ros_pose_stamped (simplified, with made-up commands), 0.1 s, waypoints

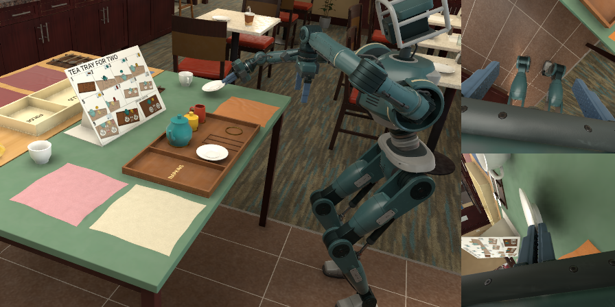R 645 -505 64, 81 17 -57, -55 -12 -82, 3. L 408 84 259, 0 0 -100, 0 -100 0, 110. Base. Camera 775 1516 810, -8 -87 -49, -100 5 8
right_pose: {position: {x: 0.6454, y: -0.5049, z: 0.0644}, orientation: {x: -0.689, y: 0.556, z: -0.292, w: 0.362}}
right_gripper: {position: 0.0033}
left_pose: {position: {x: 0.4080, y: 0.0835, z: 0.2591}, orientation: {x: 1.000, y: 0.000, z: 0.000, w: 0.000}}
left_gripper: {position: 0.1100}
base: {forward: 0.0000, left: 0.0000, turn_left: 0.000}

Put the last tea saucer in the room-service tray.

right_pose: {position: {x: 0.6409, y: -0.4927, z: 0.0899}, orientation: {x: -0.688, y: 0.556, z: -0.292, w: 0.364}}
right_gripper: {position: 0.0003}
left_pose: {position: {x: 0.4079, y: 0.0837, z: 0.2591}, orientation: {x: 1.000, y: 0.000, z: 0.000, w: 0.000}}
base: {forward: -0.0003, left: 0.0003, turn_left: -0.001}
